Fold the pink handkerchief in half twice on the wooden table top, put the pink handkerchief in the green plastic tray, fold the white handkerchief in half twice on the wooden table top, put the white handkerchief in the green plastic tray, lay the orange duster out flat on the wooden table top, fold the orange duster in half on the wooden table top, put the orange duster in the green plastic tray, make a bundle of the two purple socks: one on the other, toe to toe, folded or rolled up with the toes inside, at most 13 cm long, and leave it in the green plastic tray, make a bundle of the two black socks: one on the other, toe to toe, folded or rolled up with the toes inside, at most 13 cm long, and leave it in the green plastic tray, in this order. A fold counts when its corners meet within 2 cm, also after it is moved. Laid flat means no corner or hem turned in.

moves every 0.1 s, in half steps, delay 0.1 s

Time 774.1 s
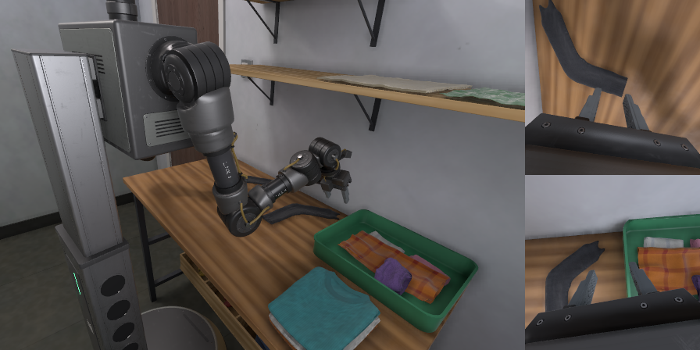C525 R570615463540587530573489433058e489604412 L461623531518597516427524436040e384597524

R438510596497492510500 L498508502498500502500
R436514596497492510497 L498510502498500504500
R436518594497492510500 L496512502498500504500
R436518592499492510500 L496512502
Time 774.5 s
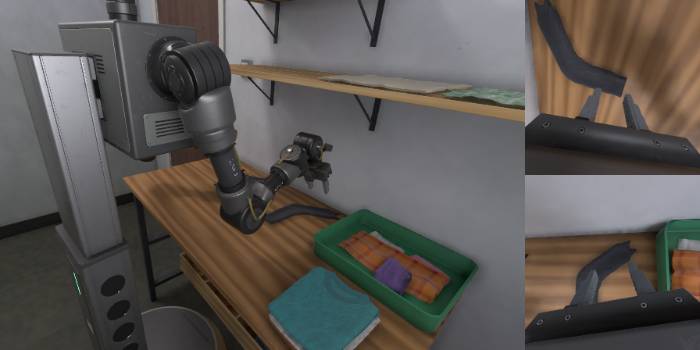C525 R557617482534589531577493437055e492603413 L461624531516598514427522435040e384598523

R436520590499492510500 L496514502498500502500
R438520588499492508500 L496514504498500502500
R444522585497492508500 L496514504498500504500
R449520583497492508497 L496514502
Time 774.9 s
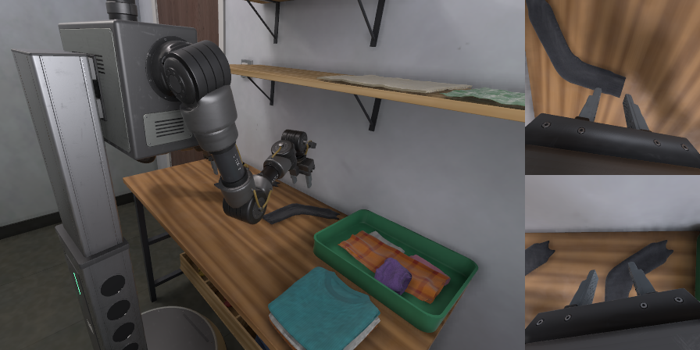C525 R544621501526591531581497441055e493600421 L460627532515598513427519435040e384599521

R453520581497492508500 L498514502498500502500
R455520579497494508500 L496514502496500502500
R459518582498494506500 L494514502496500504500
R460516588498494506500 L494514502498500504500
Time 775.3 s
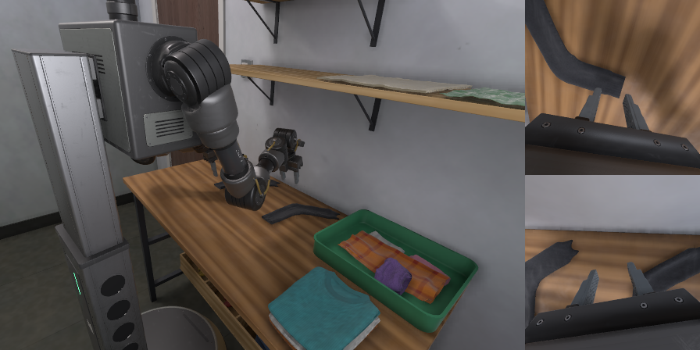C525 R535626517520593530584500445052e492596432 L459630533513599511426517434040e384600519

R464518586498494506500 L494514502498500504500
R469518578496494506500 L494516502
R474520568496494504500 L494516502498500502500
R478518559498494504500 L494516500498500502500
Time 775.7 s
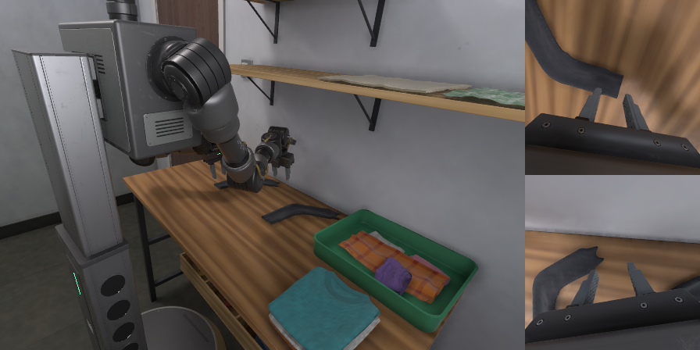C525 R527630536515595528586502449052e492586449 L458633533510599509426514434040e384601516

R483520543498496504500 L496516500498500504500
R490522531498496504500 L498518500
R495524520498496504500 L500520500498500504500e505502492
R497528510 L498524500e507502488
